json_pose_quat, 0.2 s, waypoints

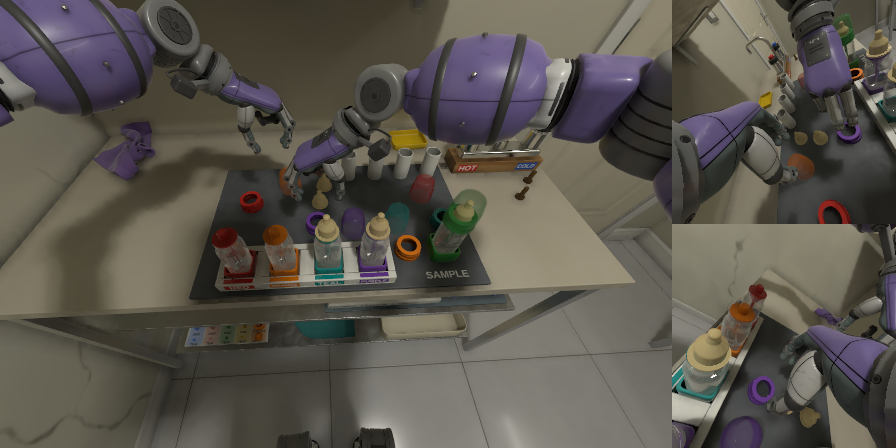R 519 15 126, 0 -2 -100, 15 99 -2, 64, tips 15 7 125, 24 86 125, 6 86 125, -10 40 66. L 620 111 176, 0 0 -100, -37 93 0, 42, tips 15 -18 124, 24 -76 126, 7 -76 125, -10 -40 66. Base. Head -3 53. Camera 166 -4 487, 61 -3 -80, -5 -100 0
{"right": {"position": [0.519, 0.015, 0.126], "rotation": [0.002, 0.074, 0.997, -0.008], "gripper": 0.064, "thumb": [0.015, 0.007, 0.125], "index": [0.024, 0.086, 0.125], "middle": [0.006, 0.086, 0.125], "ring": [-0.010, 0.040, 0.066]}, "left": {"position": [0.620, 0.111, 0.176], "rotation": [0.002, -0.186, 0.983, 0.001], "gripper": 0.042, "thumb": [0.015, -0.018, 0.124], "index": [0.024, -0.076, 0.126], "middle": [0.007, -0.076, 0.125], "ring": [-0.010, -0.040, 0.066]}, "base": [0.000, 0.000, 0.000], "head": [-0.048, 0.920]}

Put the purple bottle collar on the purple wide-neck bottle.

{"right": {"position": [0.523, 0.020, 0.095], "rotation": [0.002, -0.091, 0.996, -0.004], "gripper": 0.065, "middle": [0.006, 0.087, 0.125]}, "left": {"rotation": [0.001, -0.186, 0.983, 0.001], "index": [0.024, -0.075, 0.126], "ring": [-0.010, -0.041, 0.066]}}
